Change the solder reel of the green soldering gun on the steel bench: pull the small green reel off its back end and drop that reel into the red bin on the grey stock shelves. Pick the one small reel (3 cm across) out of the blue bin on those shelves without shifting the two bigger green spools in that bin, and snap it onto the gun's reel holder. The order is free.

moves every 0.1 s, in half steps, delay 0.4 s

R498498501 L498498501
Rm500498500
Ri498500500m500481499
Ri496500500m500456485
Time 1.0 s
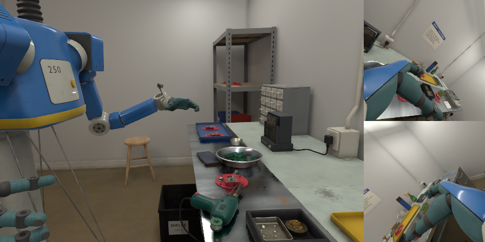C511 R455538321591506541541502409096t515488623i521606624m504606625e330534365 L500532485496508400400496504096t515512623i521394624m504394625e399554526

Ri495500500m501444462
Ri496500500m502457456
Rm502480467
hold
Rm501498493
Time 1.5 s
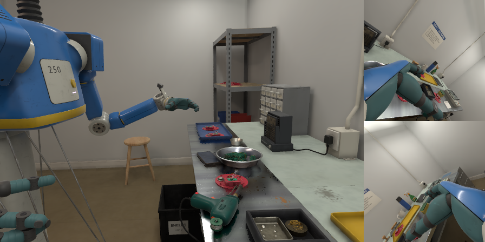C511 R455538321591506541541502409082t515488623i518606624m504564611e330534365 L500532485496508400400496504096t515512623i521394624m504394625e399554526

Rt500501501i500498501m500500495 Lt500499500i500501500m500501500
R509504505500498500500t500511501i500483501m500500496 L503502488502500499500t500496501i500505501m500505500
R525512515501494502500t500512501i500484501 L509508469505500497500i500506501
R545524529500488504500t500513501i500487500 L519518442512502497500t500492501i500507501m500505500
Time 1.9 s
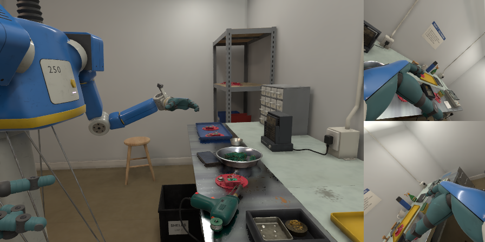C511 R455538321591506541541502409072t515488623i516605624m506544578e330534365 L500532485496508400400496504096t515512623i521394624m504394625e399554526

R564536540501482506500t500509501i500489500 L527528418516502497500i500506500m500505500
R574544547499478507500i499494500 L531534403518502496500t500494500i500505500m500505500
R576544552497476508500t500503498i500494500 L531536398520502495500t500496500i500504500m500505500
R574542557496476511500t500507499i500497500 L531534398520502495500t500495500i500505500m500505500
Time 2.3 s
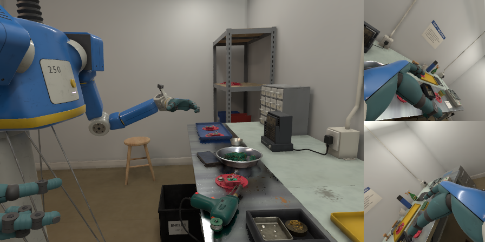C511 R460541324589507545545503411053t515499625i516589625m506544574e333534361 L502535480496512401400498504093t515507624i521401625m504399625e401554524

R571542559494476512500t500509500i500498500 L530534401520502495500t500495500i500505500m500505500
R568542558491476513500t500510500i501487499m500500499e564484416 L530534401520502495500t500495500i500504500m500505500
R569542560488476512500t500504500i500499500m499500500e574482418 L530534401520502495500t500495500i500505500m500505500
R570542562486476513500t500510499i500491499m500500499e579500447 L529534399520502495500t500495500i500505500m500505500e551494473
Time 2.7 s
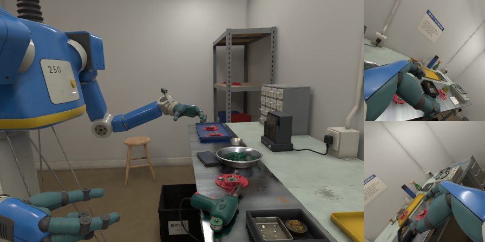C511 R475550335580513558558505419042t515506625i515582625m506544574e343537350 L508542460495525403400500506080t515500624i521407625m504405625e408556518

R569544560485476514500t500499500i499506501m500500501e582522481 L530534401520502495500t500495500i500505500m500505500e555490480
R565544557481476516500e582530496 L529534404520502495500t500495500i500505500m500505500e562484486
R562544555477476518500i500506500 L528534402520502495500t500496500i500505500m500505500e566480481
R558542547475478517500t500498500 L528534402520502495500t500496500i500505500m500505500e570476475
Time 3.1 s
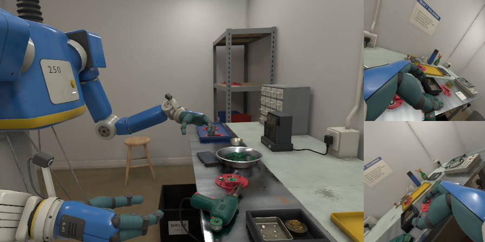C511 R488560347568523569570505429030t515515624i516576625m506544574e357536336 L514550440494538408400503508068t515494624i521413625m504411625e417556511

R557540539474480515500 L528534402520502495500t500496500i500505500m500505500e575472471
R553538528471482514500 L530534401520502495500t500496500i500505500m500505500e581464470
R549534519468486513500 L529534404520502495500t500496500i500505500m500505500e583456465
R540526510472490511500 L525528415516502497500t500496500i500505500m500505500e574456460
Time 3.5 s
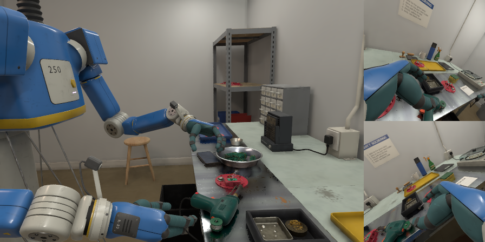C511 R501570358553540575581504441033t515513625i515580625m506544575e373541335 L521558420494550414401505510057t515490624i521419625m504417625e430552507

R529518506478492509500 L519522433513502496500t500496500i500505500m500505500e553466457
R516510501485496505500 L511512459t500496500i500505500m500505500e528482466
L503502483504500498500t500496500i500505500m500505500e511494481
R499496503 Lt500496500i500505500m500505500e502498495
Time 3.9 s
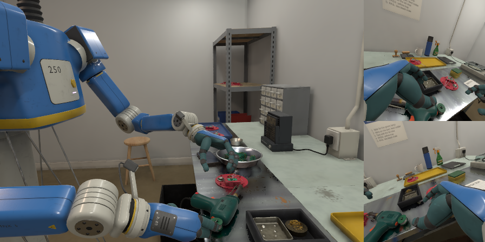C511 R510577362542557571586501449034t515513624i515580625m506544575e384542335 L526565403494560420401506513048t515486624i521424625m504422625e442546502

Lt500496500i500505500m500505500
Lt500496500i500505500m500505500
R498498501 Lt500495500i500505500m500505500
Lt500495500i500505500m500505500
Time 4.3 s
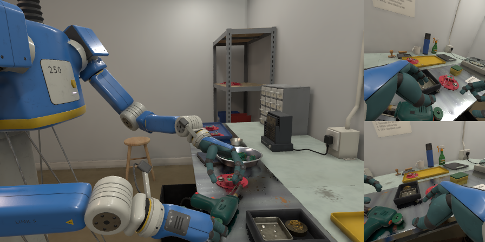C511 R513580361538564567587500451034t515513624i515580625m506544575e390543336 L528568395494564424401507513036t515481624i521431625m504429625e449542496

Lt500495500i500506500m500505500
Lt500495500i500506500m500505500
R497494504 L497494504t499495500i500506500m500505500
R497492504 Lt499495500i500506500m500505500
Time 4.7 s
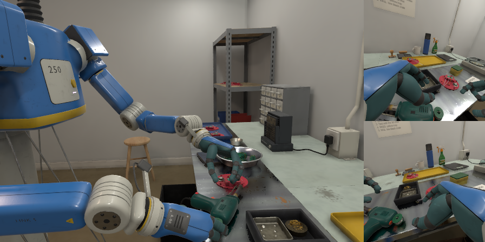C511 R513580361538564567587500451034t515513624i515580625m506544575e390543336 L528568395494564424401507513025t516476624i521437626m504435625e449542496

L497494504t500495500i500506500m500505500
Lt500495500i500506500m500505500
Lt500495500m500505500
Lt500495500m500505500
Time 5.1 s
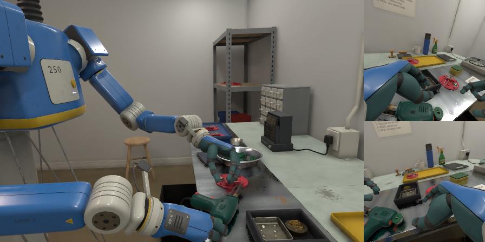C511 R513580361538564567587500451034t515513624i515580625m506544575e390543336 L528568396494564424401507513013t515470625i521444626m504441625e449542496

R497498504 L497498504t500495500m500505500
R501502515500498500500 L496508502t500494500
R503510530 L494520501500498500500t500494500
R510520548500498500500 L489536501t500495499i500503499m500502499
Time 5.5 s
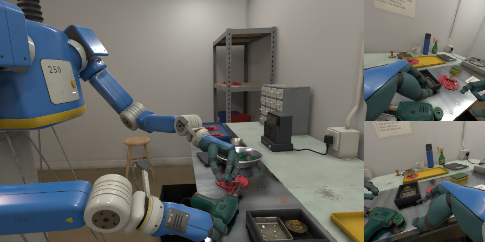C511 R513580361538564567587500451034t515513624i515580625m506544575e390543336 L528568396494564424401507513001t515464625i521449626m504447626e449542496

R512526563500496500500 L487548502500496500500t501486495i499509496m500504498
R513528565 L487550502t501491496i499507497m500502498
R513528556 L490544503t501496499i500503499m500501500
R513526545 L495532503500498500500t501498499
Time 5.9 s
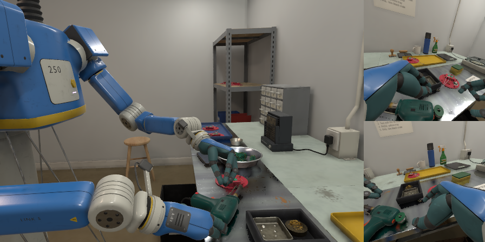C511 R514582366537564567587500452034t515513624i515580625m506544575e392545339 L527572396495564424401507512000t515460625i521449626m504450626e447543496

R510524535 L496522502i500503499
R509520529 L496516502t500498499i500502499m500500499
R511516523 L496514502i500502499
R510512520 L498510501t500497499
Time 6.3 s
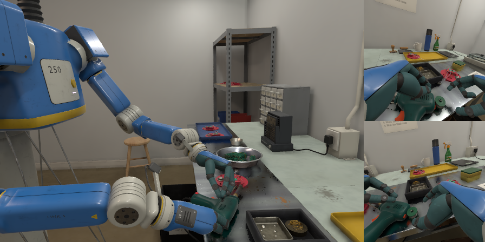C511 R517588377536564568588500453034t515513624i515580625m506544575e396549346 L526581396496564424401507511000t515459624i521449626m504451625e444545494

R504510513 L498506501
R502504508
Lt501496499i499503499
hold
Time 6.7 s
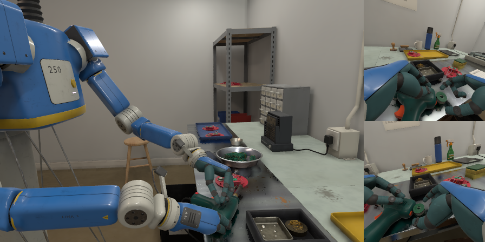C511 R519592382536564568588500453034t515513624i515580625m506544575e398551350 L526585396496564424401506510000t515459624i522449626m504450624e444545493

hold
hold
R496498502500498500500t500504500i500497500
Rt500506500i500495500 Lt501497499i500503499
hold
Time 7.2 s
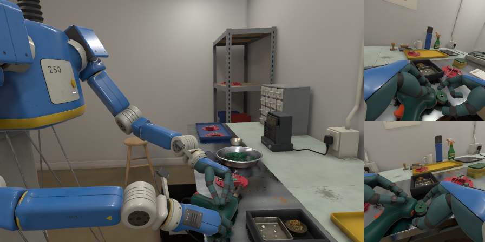C511 R520593383536564568588500453034t515513624i515580625m506544575e399551351 L525585396496564424401507511000t515459624i521449626m504450624e444545493

R498496501497500499500t500505500i500496500
Rt500504500i500496500
Rt500504500i500496500
Rt500504500i500496500 Lt500497499
Rt500504500i500496500
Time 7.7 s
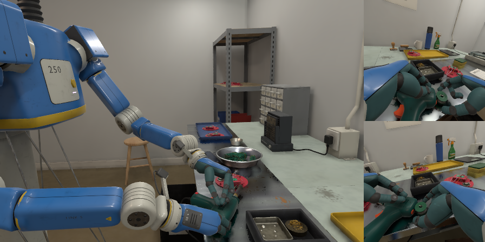C511 R519593383535564568589500454026t515518625i515576625m506544575e399551350 L525585396496564424401507510000t515459624i521449626m504450624e444545493

Rt500505500i500496500
Rt500505500i500496500
Rt500505500i500501500
Rt500501500i500499500
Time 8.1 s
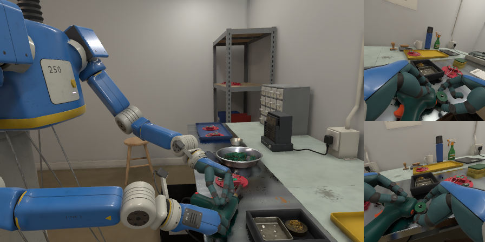C511 R519593383536565567589499454020t516523625i516571625m506544575e399551351 L525585396496564424401507510000t515459624i521449626m504451624e444545493

Rt501517495i502483495m500500498
Rt503533486i505466486m500500497
Rt505543477i507457477m500500497
Rt505542478i507458478m500500497
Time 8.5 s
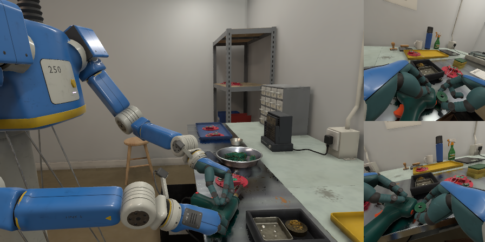C511 R519593383536565567589499454015t516527625i516570625m506544575e399551351 L525585396496564424401507510000t515459624i521449626m504450624e444545493

Rt505542478i508457478m500500497
Rm500500497
Ri507457477m500500497 L499498503
hold
Rm500500497
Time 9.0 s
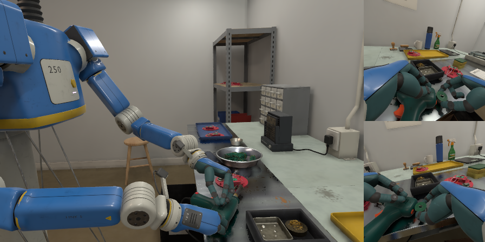C511 R519594383536565567589499454011t516530624i516568625m506544571e399551351 L525585396496564424401507511000t515459624i521449626m504451624e444545493

hold
R499492503m500500497 L499502503
R499486503 L499504503
R501482502m500501498 L499506503m500500501
R501480502 L499508503500500500500t501496499
R500478500 L499512503
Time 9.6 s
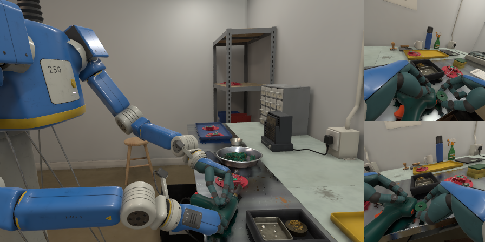C511 R519593383535565567589500454011t515531624i516569625m506544566e399551351 L526585396496564424401507511000t515459624i521449626m504451624e444545493

R500478500 L496516502
R500478500 L496520502
R500478500 L496520502
R497488499 L498520501
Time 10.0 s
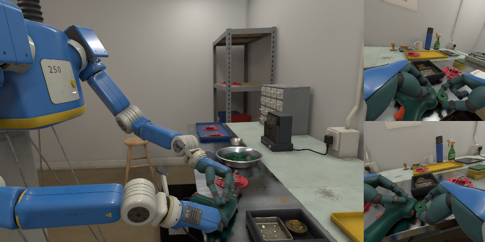C511 R519591383535565567589500454011t514531624i515569625m506545564e399551351 L526585396497564423401508510000t515460624i521449626m505454622e445544493

R500490500
R500494500
L496520502
hold
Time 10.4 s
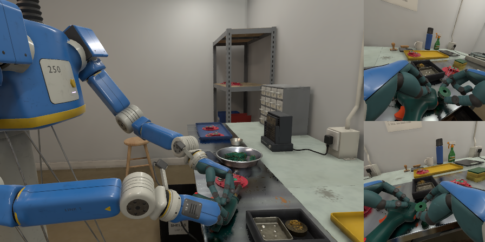C511 R519587383536565567589499454011t514531624i516569625m506545564e398551351 L526586396497564423401508510000t515459624i521449626m505454623e445544493

hold
Rt508540478m500500499 Lt500496499
hold
R504502498
hold
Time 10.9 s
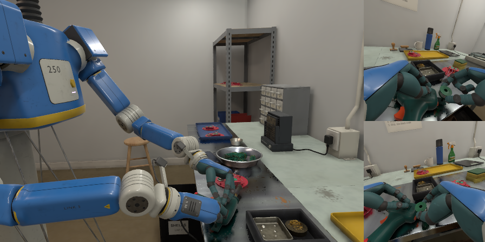C511 R519587383536565567589499454011t514531624i516569625m506545564e398551351 L527586396497563423401508510000t515460624i521449626m505454622e446544493

R504502500
hold
hold
hold
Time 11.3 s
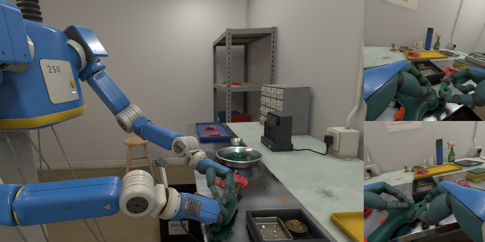C511 R519587383536565567589499454011t516531624i516569625m506545563e398551350 L527586396497563423401508510000t515460625i521449626m505454622e446544493

R502488499 L495506503
R502476499 L496490502
R498460501 L496466502500500500500
R493450503497502499500 L497438504
R485440510493504495500 L484424521496496497500
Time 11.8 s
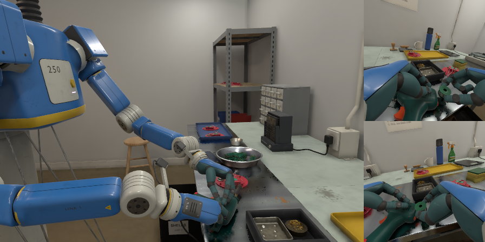C511 R520587383536565567589499454011t517531624i516569625m506545563e399551350 L526586396497564423401507510000t515460625i521449626m505454623e445544493

R477438516488506493500 L469426542499492498500t500497499e468520544
R470440521482508491500 L452444567499488498500e445528557
R465446524479510488500 L441462584499484498500e425534561
R462452527476512487500 L432476595499482498500
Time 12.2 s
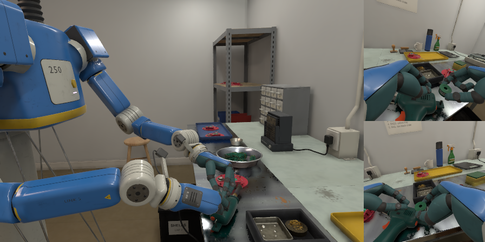C511 R519578383537566566588498453011t517531624i516569625m506545563e397552351 L526577397497564423401508510000t515459624i521449626m504451625e443546495

R458460529476512487500 L431476596499482498500
R458464527476512487500 L431476593499484498500
R459466526473512486500e457510549 L433478592500484500500
R459466526473514486500e459504535 L433480592500484500500
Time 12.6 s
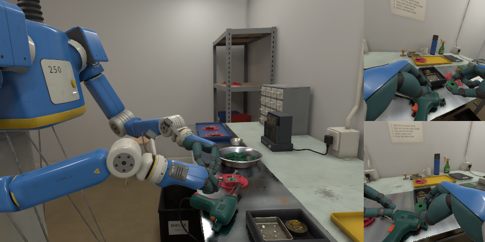C511 R513568387546571553584484448011t517531624i516569625m506545563e389556360 L516568413506564423400509499000t515459624i521449626m504451625e428553507

R459466526473512486500t505540479e463500524 L432480590502484499500
R459466526475512485500e463500524 L433480592502482499500
R458466524475512485500e467500523 L431478591502482499500
R460468524476512487500e472498516 L432478590499484498500
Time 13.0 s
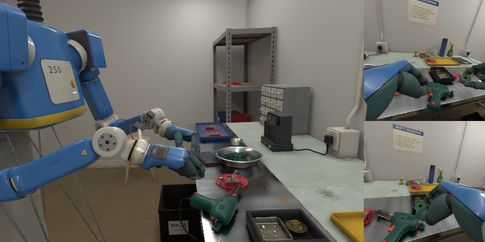C511 R506561391557574536577468445011t517531624i516569625m506545563e381558370 L503564431515564425401509488000t515459624i521449626m504451625e409556517

R464472522477512489500e478496509 L436478588499484498500
R471476518482508491500e485496505 L446482573500486500500
R477480513485506492500e488498503 L459488553502490499500
R487488506e494500501 L478492528
